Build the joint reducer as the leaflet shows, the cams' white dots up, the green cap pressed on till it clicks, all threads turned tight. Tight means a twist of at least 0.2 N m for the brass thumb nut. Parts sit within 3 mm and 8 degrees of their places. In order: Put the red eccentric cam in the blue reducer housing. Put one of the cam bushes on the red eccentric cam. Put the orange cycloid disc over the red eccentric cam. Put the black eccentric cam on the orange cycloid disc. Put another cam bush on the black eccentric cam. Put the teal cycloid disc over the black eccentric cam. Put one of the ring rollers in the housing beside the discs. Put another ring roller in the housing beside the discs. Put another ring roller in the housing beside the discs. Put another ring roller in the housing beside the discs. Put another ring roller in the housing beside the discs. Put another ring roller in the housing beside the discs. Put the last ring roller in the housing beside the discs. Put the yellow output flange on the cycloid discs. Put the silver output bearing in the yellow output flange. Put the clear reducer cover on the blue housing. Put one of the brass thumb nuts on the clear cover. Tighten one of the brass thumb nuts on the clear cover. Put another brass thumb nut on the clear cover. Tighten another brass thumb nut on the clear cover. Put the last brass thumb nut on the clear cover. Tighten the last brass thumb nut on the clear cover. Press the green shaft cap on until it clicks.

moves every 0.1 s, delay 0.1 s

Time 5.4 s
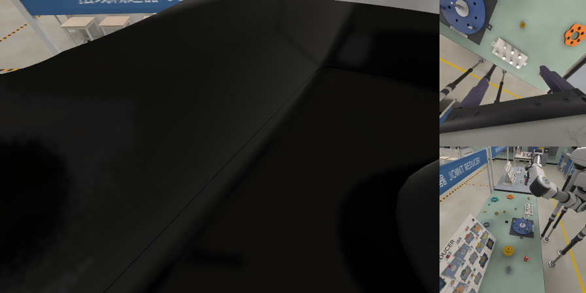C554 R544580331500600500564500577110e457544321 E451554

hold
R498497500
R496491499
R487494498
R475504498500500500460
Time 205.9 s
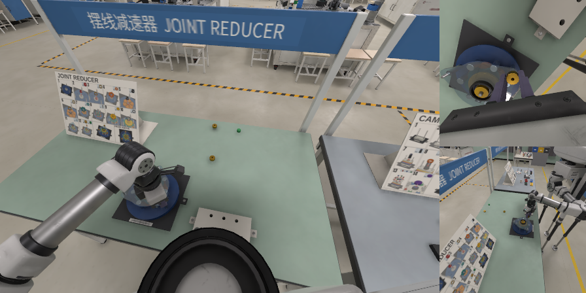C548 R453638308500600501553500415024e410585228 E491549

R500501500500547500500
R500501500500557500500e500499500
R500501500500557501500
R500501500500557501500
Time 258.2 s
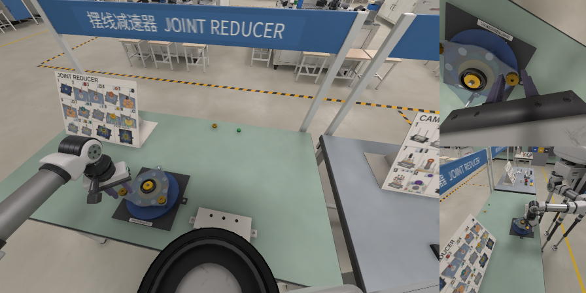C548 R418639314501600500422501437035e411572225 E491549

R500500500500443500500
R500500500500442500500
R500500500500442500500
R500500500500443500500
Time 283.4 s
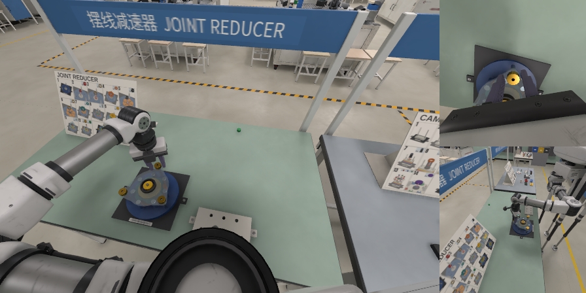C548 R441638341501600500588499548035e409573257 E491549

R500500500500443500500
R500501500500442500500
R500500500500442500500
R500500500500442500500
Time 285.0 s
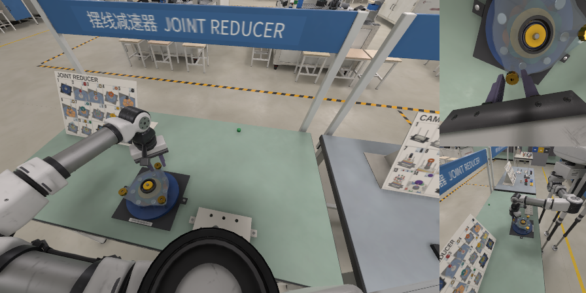C548 R441638341501600499424500435035e409568258 E491549

R500500500500443501500
R500500500500442501500
R500500500500442500500e500498499
R500500500500443500500
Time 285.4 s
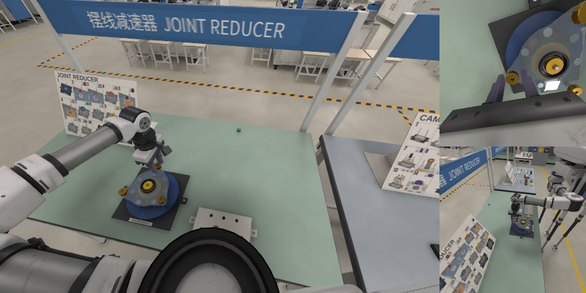C548 R441638341500600499497499400035e410566258 E491549

R500500500500443500500
R501499500500446500500
R500500500500466500500
R500500500500487500500
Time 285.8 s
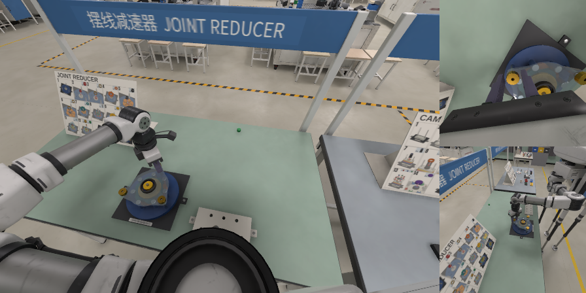C548 R441638341501600499562499422035e410563258 E491549

hold
R500500500500500500465
hold
hold
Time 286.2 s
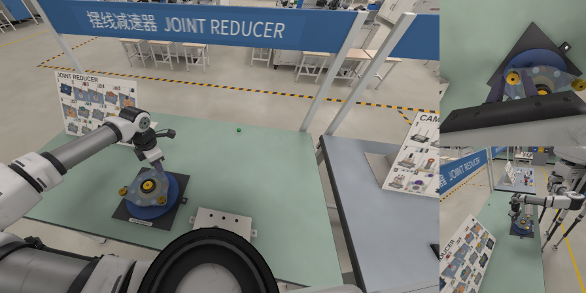C548 R441638341501600499564499423035e410563258 E491549

hold
hold
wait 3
R500500500500523500500
R500500500500547500500
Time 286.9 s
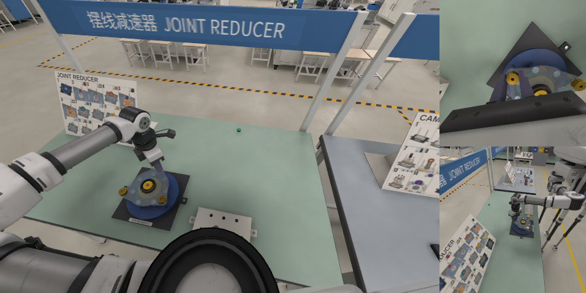C548 R441638341501600499562499421024e410564258 E491549

R500500500500557500500
R500500500500557500500
R500500500500557500500e498510498
R500500500500558500500
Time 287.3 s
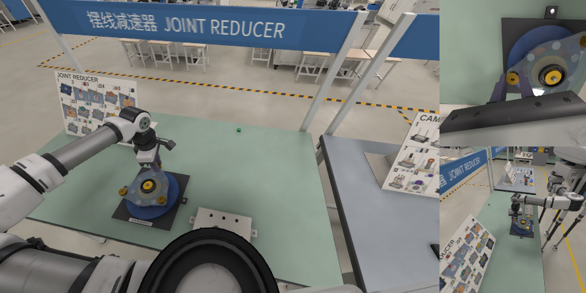C548 R441638341500600499485499401024e409566258 E491549

R500500500500558500500
R500500500500558500500
R500500499500557500500
R500500499500557500500
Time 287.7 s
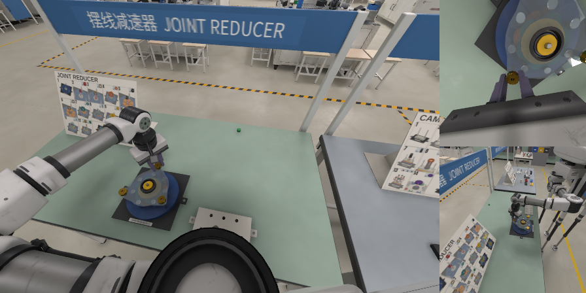C548 R441638341500600500416500445024e409569258 E491549

R500500499500558500500
R499500499500558500500
R499500499500557500500
R499500499499557500500
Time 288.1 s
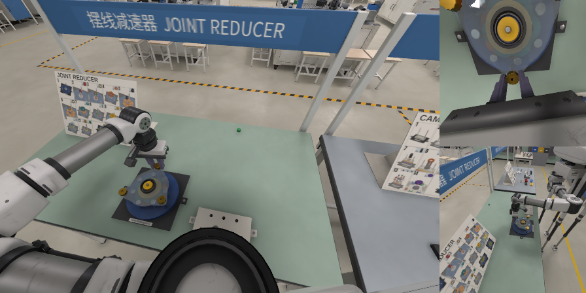C548 R441638341500600500403500525024e409570257 E491549

R499500499499558500500
R499500499500558500500e499508498
R499500499500557500500
R498500499500557500500
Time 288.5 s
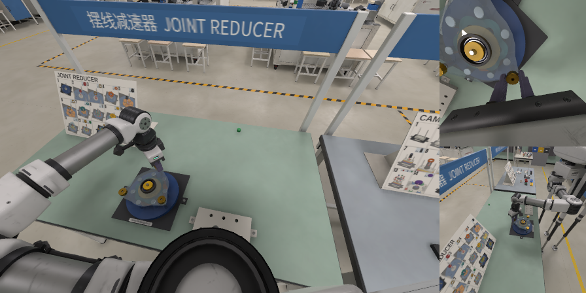C548 R441638341501600500454500589024e409572257 E491549

R498500500500557500500
R498500500500557500500
R498500500500558501500
R498500500500558501500
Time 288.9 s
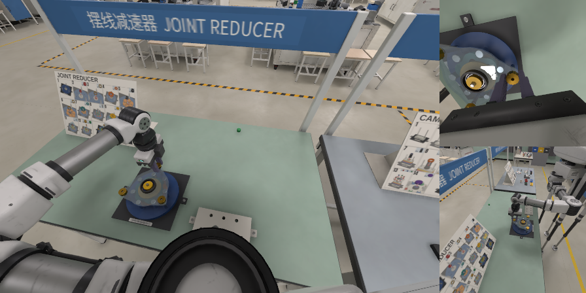C548 R441638341501600500535500594024e409573257 E491549

R498500500500557500500
R498500500500557500500
R499500500500557500500
R499500501500554500510
